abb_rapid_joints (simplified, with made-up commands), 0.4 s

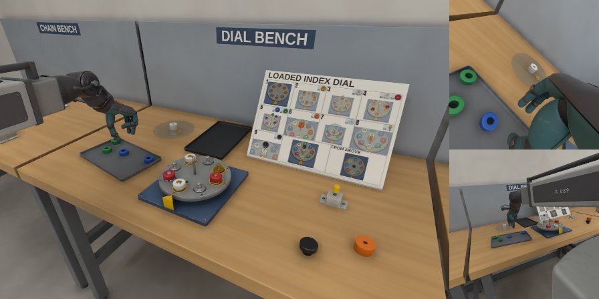R joints -12 85 50 -8 -49 13, 675 131 93, -1 0 -100, 100 4 -1, 42, tips 15 19 122, 24 76 123, 6 76 123, -8 31 78, -18 32 70. Torso joints 618. Base. Camera 138 -590 494, 74 45 -50, 50 -86 -3
MoveAbsJ [-12.1,85.3,50.1,-7.8,-49.3,12.8], v10, fine, tool0;
g_MoveTo 41.9;
Set_thumb [15.0,19.1,121.9];
Set_index [23.8,76.1,122.8];
Set_middle [6.0,75.9,122.7];
Set_ring [-8.3,31.4,78.1];
Set_little [-18.0,32.4,70.2];
Set_torso [617.6];
Set_base [0.0,0.0,0.0];

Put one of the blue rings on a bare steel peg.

MoveAbsJ [-15.0,81.2,61.9,-10.2,-45.6,17.3], v150, fine, tool0;
g_MoveTo 42.1;
Set_thumb [15.1,18.9,121.9];
Set_index [23.8,76.4,123.0];
Set_middle [6.0,76.0,122.7];
Set_ring [-8.3,31.4,77.4];
Set_little [-18.0,32.5,70.2];
